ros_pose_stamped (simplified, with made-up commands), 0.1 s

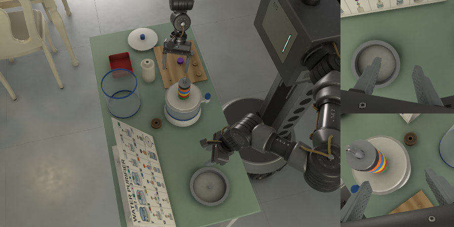R 521 -65 971, 20 43 -88, 91 -42 0, 86. L 497 348 942, 32 -13 -94, -38 -92 0, 50. Camera 750 748 2077, -12 -47 -87, -97 25 0
right_pose: {position: {x: 0.5210, y: -0.0654, z: 0.9710}, orientation: {x: -0.817, y: -0.521, z: -0.208, w: 0.132}}
right_gripper: {position: 0.0859}
left_pose: {position: {x: 0.4968, y: 0.3476, z: 0.9419}, orientation: {x: 0.965, y: -0.191, z: 0.174, w: 0.033}}
left_gripper: {position: 0.0505}

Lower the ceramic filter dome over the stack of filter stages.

right_pose: {position: {x: 0.5471, y: -0.1107, z: 0.9504}, orientation: {x: -0.829, y: -0.528, z: -0.156, w: 0.100}}
left_pose: {position: {x: 0.4970, y: 0.3476, z: 0.9417}, orientation: {x: 0.965, y: -0.191, z: 0.174, w: 0.033}}
